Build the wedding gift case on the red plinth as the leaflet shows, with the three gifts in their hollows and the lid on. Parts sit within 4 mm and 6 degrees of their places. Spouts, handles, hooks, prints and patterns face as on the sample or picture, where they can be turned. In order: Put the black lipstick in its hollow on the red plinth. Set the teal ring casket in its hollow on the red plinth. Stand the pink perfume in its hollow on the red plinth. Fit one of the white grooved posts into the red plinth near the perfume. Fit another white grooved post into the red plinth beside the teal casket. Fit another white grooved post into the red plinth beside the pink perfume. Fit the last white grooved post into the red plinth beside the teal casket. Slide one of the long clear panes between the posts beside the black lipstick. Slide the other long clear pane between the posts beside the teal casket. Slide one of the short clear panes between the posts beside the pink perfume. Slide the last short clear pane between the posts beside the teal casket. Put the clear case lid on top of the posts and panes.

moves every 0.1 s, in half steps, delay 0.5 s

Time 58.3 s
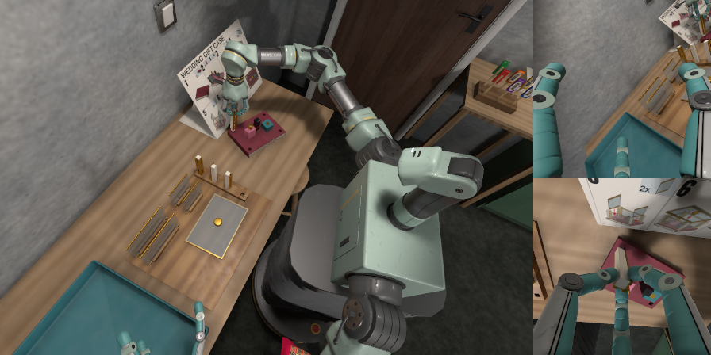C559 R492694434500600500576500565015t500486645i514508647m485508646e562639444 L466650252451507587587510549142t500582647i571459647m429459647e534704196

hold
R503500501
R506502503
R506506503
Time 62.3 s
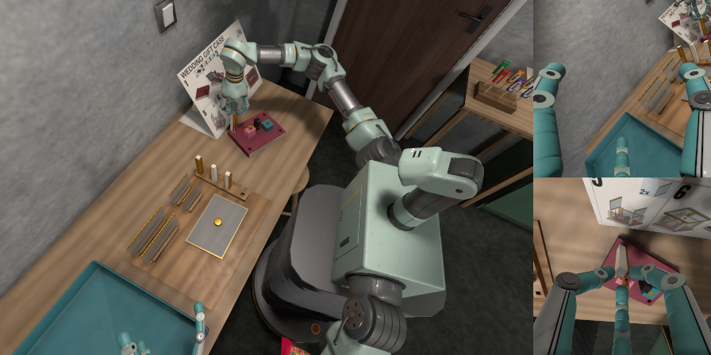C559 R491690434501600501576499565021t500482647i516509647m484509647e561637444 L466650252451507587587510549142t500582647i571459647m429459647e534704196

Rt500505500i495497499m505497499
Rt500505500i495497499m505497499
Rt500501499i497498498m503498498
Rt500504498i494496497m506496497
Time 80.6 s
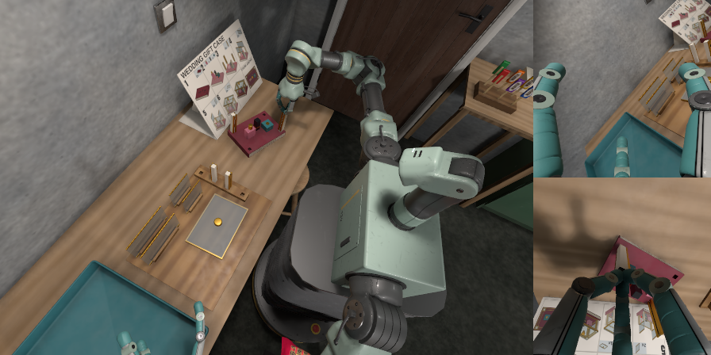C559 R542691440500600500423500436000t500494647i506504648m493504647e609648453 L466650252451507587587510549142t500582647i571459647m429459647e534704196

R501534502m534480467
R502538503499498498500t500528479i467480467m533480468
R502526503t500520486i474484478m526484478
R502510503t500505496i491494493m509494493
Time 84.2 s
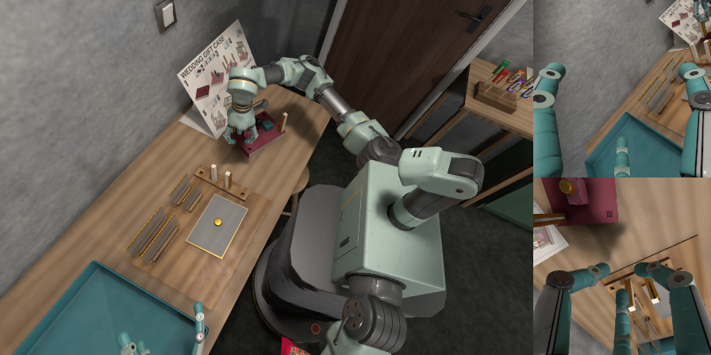C559 R497684395501600500514500401036t500474647i523513647m477513647e549645438 L466650252451507587587510549142t500582647i571459647m429459647e534704196

R471524471498480501500
R487524487498490501500
hold
R503504501
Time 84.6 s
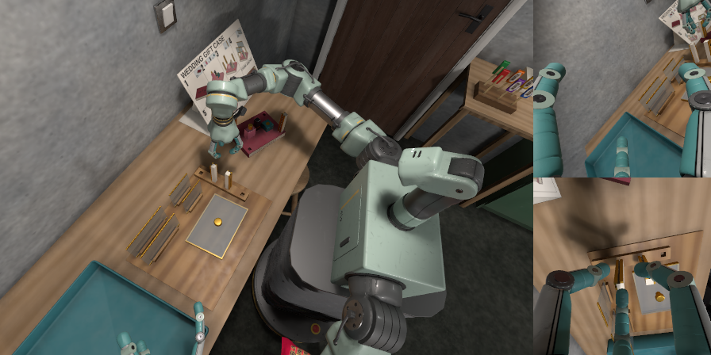C559 R485686382501600501541500409036t500474647i523513647m477513647e536643427 L466650252451507587587510549142t500582647i571459647m429459647e534704196

hold
hold
hold
hold
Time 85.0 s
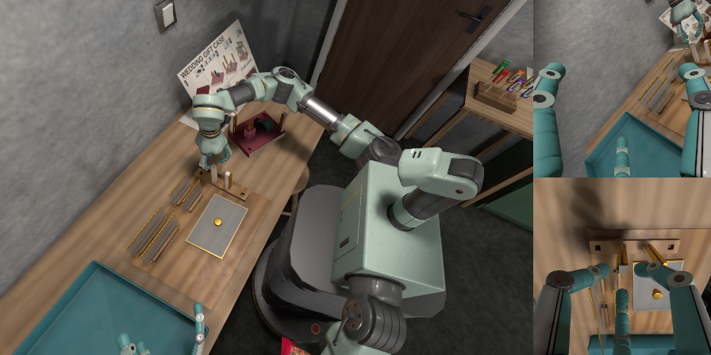C559 R478690375500600500555500416036t500474647i523513647m477513647e530644420 L466650251451507587587510549142t500582647i571459647m429459647e534704196

R504498502
hold
hold
hold
R504508502
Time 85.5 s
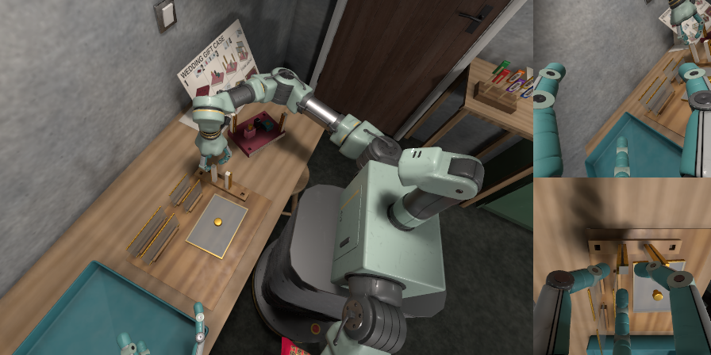C559 R478691375500600500555500416036t500474647i523513647m477513647e530645420 L466650251451507587587510549142t500582647i571459647m429459647e534704196

R504520502
R504530502
R502532503
R502530503
R503526501
R503516501
hold
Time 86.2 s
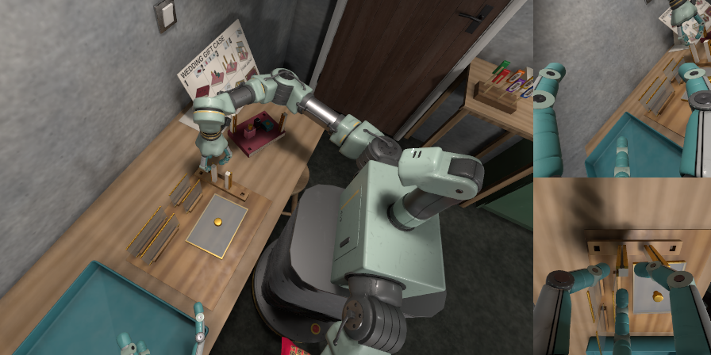C559 R478692375500600500555500417036t500474647i523513647m477513647e530646421 L466650251451507587587510549142t500582647i571459647m429459647e534704196

hold
Rt500504500i496498500m504498500
Rt500505500i495497500m505497500
Rt500505500i495497500
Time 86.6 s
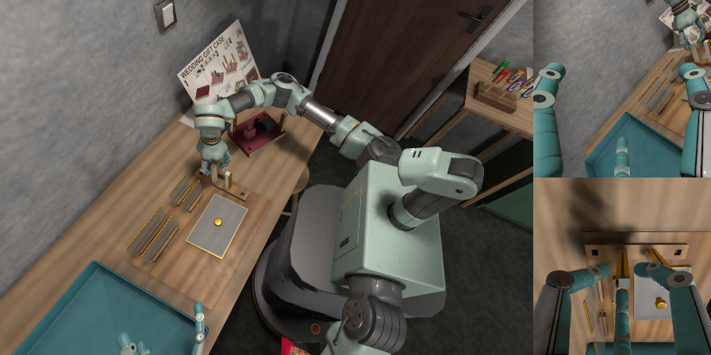C559 R478698375500600500555500416036t500474647i523513647m477513647e530650421 L466650252451507587587510549142t500582647i571459647m429459647e534704196

Rt500505500i495497500m505497500
Rt500505500i495497500m505497500
Rt500505500i495497500m505497500
Rt500505500i494497500m505497500
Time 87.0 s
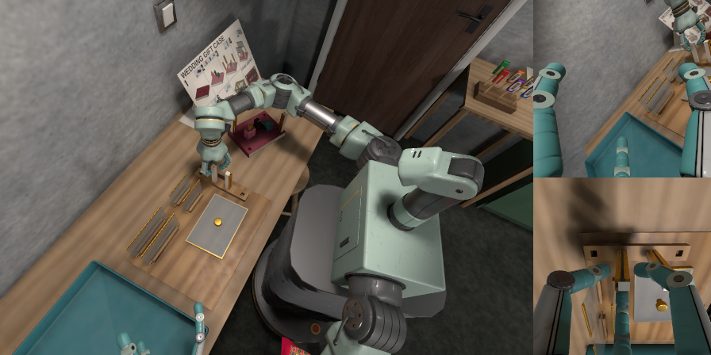C559 R478699375500600500555500416033t500476647i521512647m479512647e530651421 L466650251451507587587510549142t500582647i571459647m429459647e534704196

Rt500502499i496498498m503498499
Rt500505497i492495495m507496496
Rt500509495i488492492m511493493
Rt500508497i491494495m509495495
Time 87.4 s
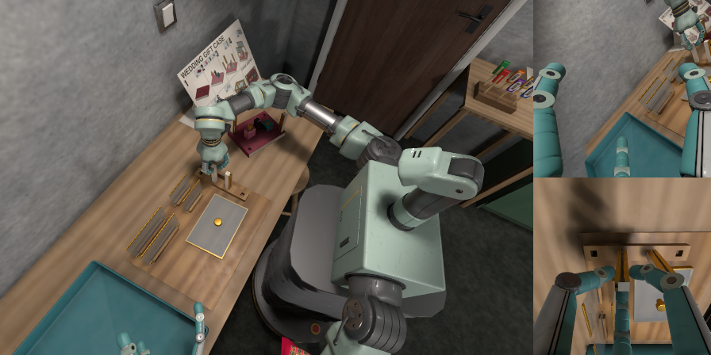C559 R478699375500600500555500416020t500482647i516509647m484509647e530651421 L466650251451507587587510549142t500582647i571459647m429459647e534704196

Rt500507497m508496496
hold
hold
R503480501
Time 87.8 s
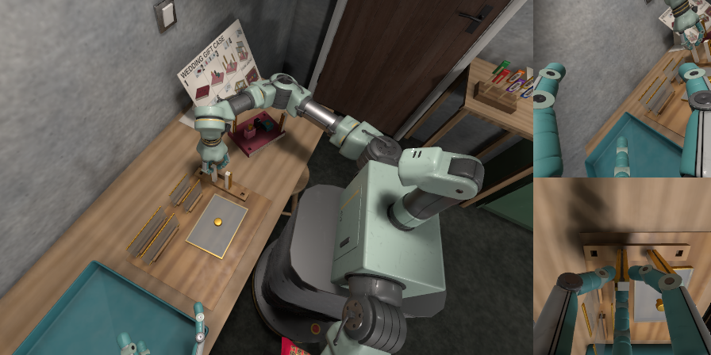C559 R478699375500600500555500416017t500482647i514509647m486508647e530651421 L466650251451507587587510549142t500582647i571459647m429459647e534704196

R505462504
R517448518500506500500i492493496m507497497
R534446538500512500500
R555454565500518500500
R571468584500524500500
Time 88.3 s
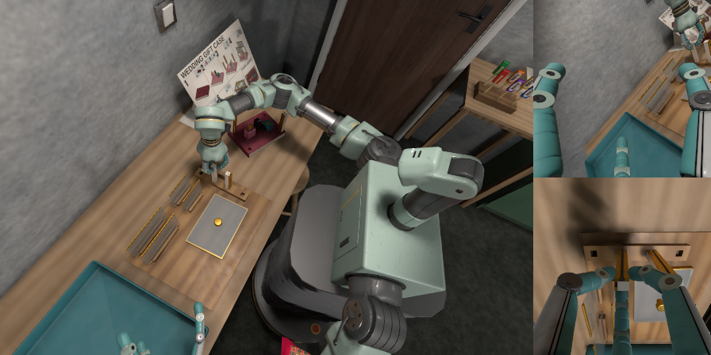C559 R478699375500600500555500416016t500483647i514509647m487507646e530651421 L466650251451507587587510549142t500582647i571459647m429459647e534704196

R579480595500528500500e581504570
R582488595500530500500
R582494595499530498500
R579500595500528500500i491492495
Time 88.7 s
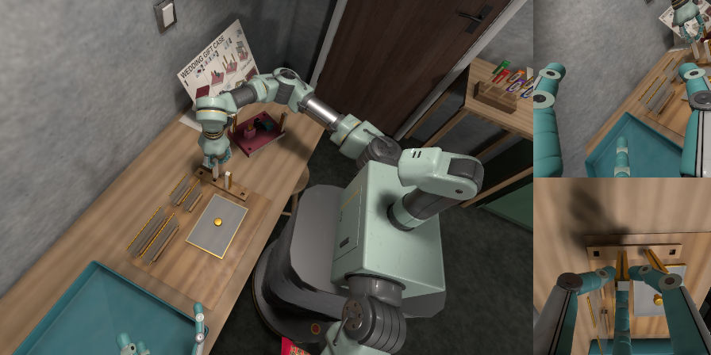C559 R480692378500600500552500415017t500483647i515508647m487508646e533646424 L466650251451507587587510549142t500582647i571459647m429459647e534704196

R574512586500526500500
R564524573502522499500
R541532546501514497500
R519534521
